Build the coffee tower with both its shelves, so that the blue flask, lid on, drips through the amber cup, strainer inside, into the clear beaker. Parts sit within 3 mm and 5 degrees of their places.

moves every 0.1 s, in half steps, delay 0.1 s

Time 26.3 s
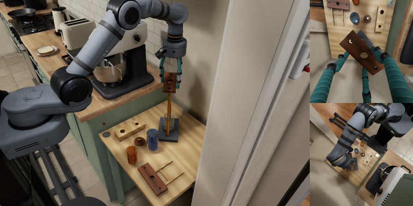C539 R520641465499600498401499513081e475553432

R500510500
R499510498
R500512500
R500512500
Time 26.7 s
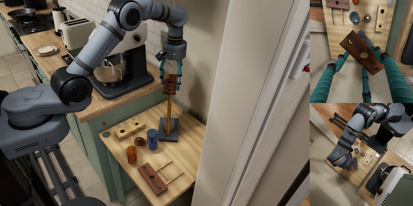C539 R520643465499600498401500513081e476554432

R500510500
R500510500
R500510500
R500510500
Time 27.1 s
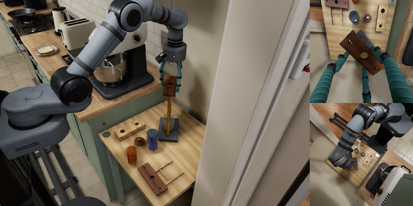C539 R520646465499600498401500513081e476555432

R500512500
R500512500
R500510500
R500510500
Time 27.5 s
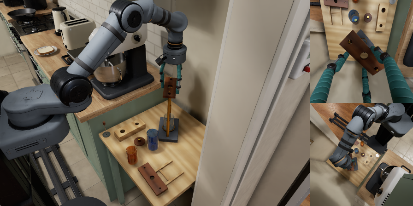C539 R520648466499600498401500513081e477555432

R500512500
R500510500
R500504500
hold
